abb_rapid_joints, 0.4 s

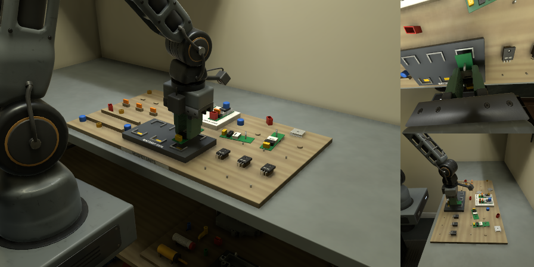R joints 13 9 129 8 40 -17, 397 -60 65, 5 8 -100, -3 -100 -8, 22. Torso joints 462. Base. Camera -215 -549 426, 72 54 -43, 59 -81 -2
MoveAbsJ [12.9,9.1,129.2,7.8,40.4,-17.0], vmax, fine, tool0;
g_MoveTo 21.6;
Set_torso [461.8];
Set_base [0.0,0.0,0.0];

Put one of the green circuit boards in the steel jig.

MoveAbsJ [12.6,9.9,129.5,8.0,39.4,-16.1], vmax, fine, tool0;
g_MoveTo 0.0;
